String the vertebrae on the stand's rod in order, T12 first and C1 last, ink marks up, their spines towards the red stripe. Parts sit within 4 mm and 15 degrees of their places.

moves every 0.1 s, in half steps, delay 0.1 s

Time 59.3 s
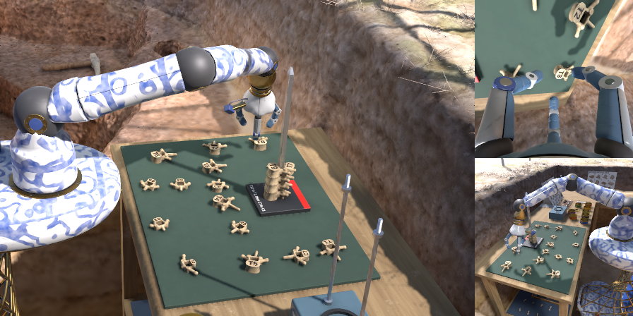C531 R531746711499594535498465594057t500472647i535521646m465520646e487666625

R520526545502484497500
R511530527502492497500
R507528512
R502524504
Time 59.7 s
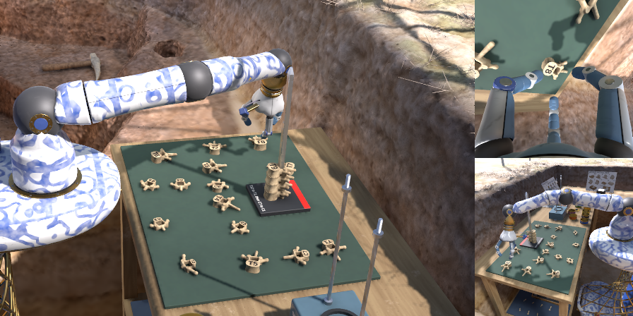C531 R535753722493593535482464592057t500472647i535521646m465520646e485681641

R500514500
hold
hold
hold
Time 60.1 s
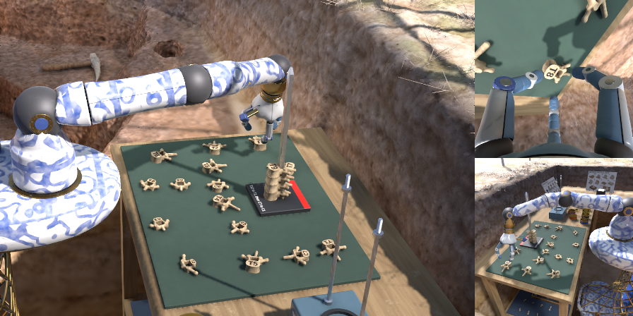C531 R535756722494593535482464592057t500472647i535521646m465520646e485682641

R500516500t500505500i497497501m504498500
R500532500
R500538500t500505500i496497500m504498500
R500536500t500505500i495497500m504497500
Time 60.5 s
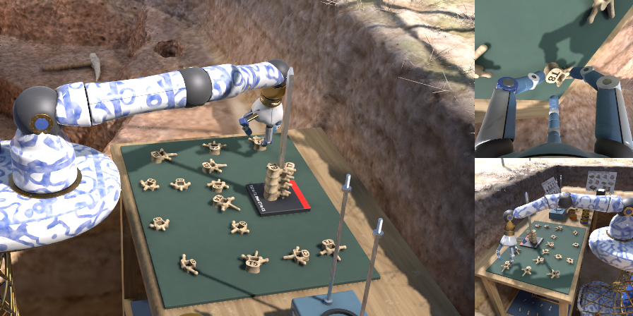C531 R535761722494593535482464592049t500477647i532518647m468519647e485685642

R500528500t500505500i495497500m504497500
R500520500t500505500i495498500m504497500
R500510500t500505500i495498500m504498500
Rt500505500i495497500m504498500
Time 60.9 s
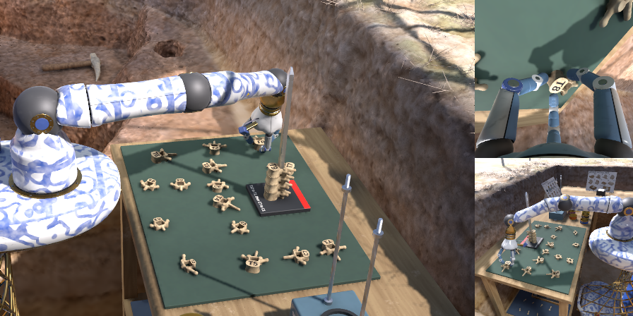C531 R535766722494593535482464592039t500482647i527516647m472516646e485688643

Rt500505500i496497500m504498500
Rt500505500i495497500m504498500
Rt500501500i499499500m501500500
Rt500505497i493496497m506497497
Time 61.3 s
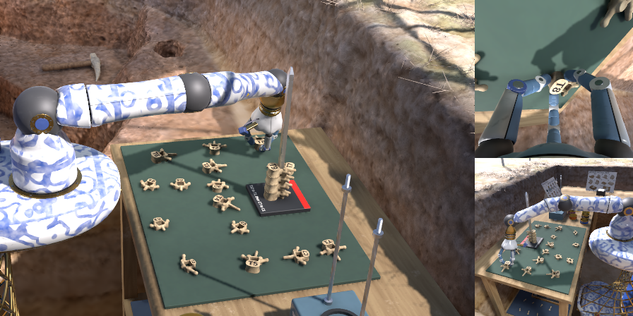C531 R535766722494593535482465592031t500486647i524514647m475515647e485688643

Rt500509495i487493494m512493495
Rt500512493i484491492m516491493
Rt500511494
Rt500510495
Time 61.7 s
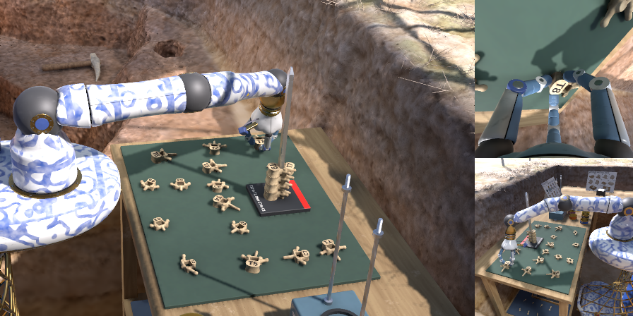C531 R535766722494593535482465592028t500488646i523513646m476514646e485688643

R500496500i485492494
R500482500
R499462497500502500500
R501434488500508500500
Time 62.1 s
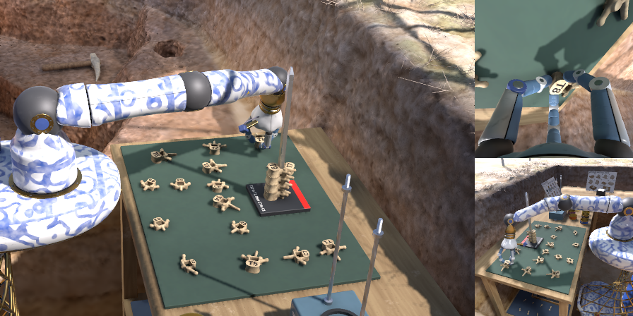C531 R535763722494593535482465592028t500488646i523513646m476514646e485687643

R501412477500520500500e510432453
R500396464500544500500e504406433
R497388454500568500500
R497388447501580503500
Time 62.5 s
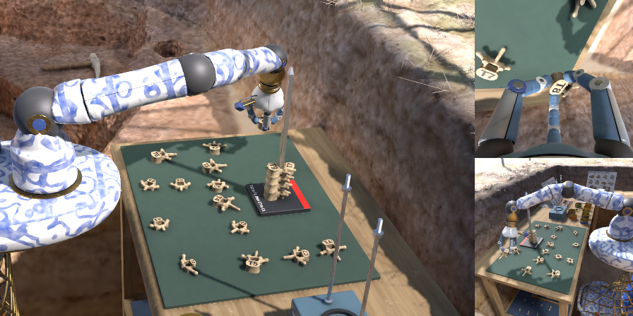C531 R536743716503593536505464593028t500488646i523513646m476514646e486671633

R497390447501586503500
R500390447499588502500
R500388447499588502500
R500390447500586500500e437416501
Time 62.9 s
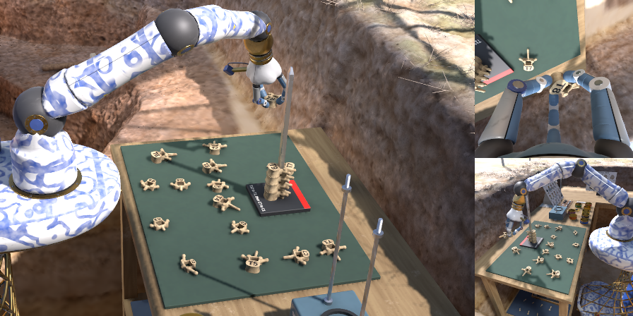C531 R536716703525593526566464566028t500488646i523513646m476514646e473638624

R500392442500584500500
R503392439499566502500
R502392436499544502500
R503396432499522502500
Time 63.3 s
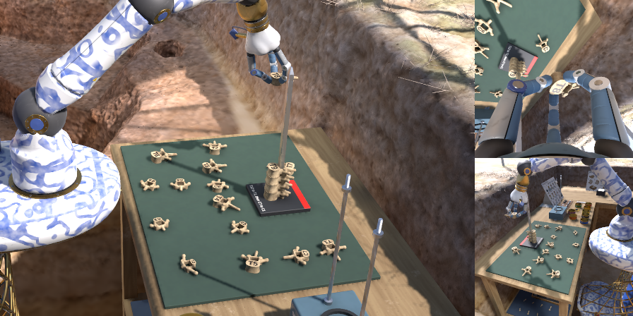C531 R536696691533594512589465530028t500488646i523513646m476514646e464627623

R504398430i484493494
R504404430
R504414430e477482465
R503430435e482486469
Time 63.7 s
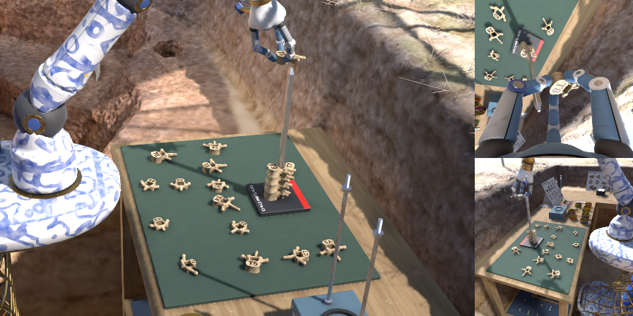C531 R537672674534594510590465524028t500488646i522513646m476514646e454619615

R503446439e483488474
R502472446
R502492451
R501504460
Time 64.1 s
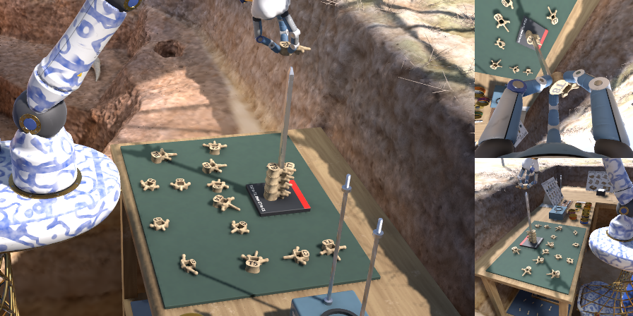C531 R538665663533594510590465525028t500488646i522513646m476513646e451617611

R500504471
R500504486
hold
R501500498
